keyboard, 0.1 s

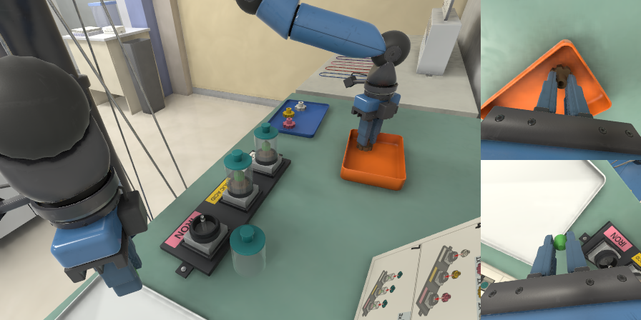R -161 292 179, 0 100 1, -32 0 95, 20. L 313 369 588, 0 100 0, 95 0 30, 17. Base. Camera 403, -4 58 82, 100 7 0

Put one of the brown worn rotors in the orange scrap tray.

R> x20 L> z11
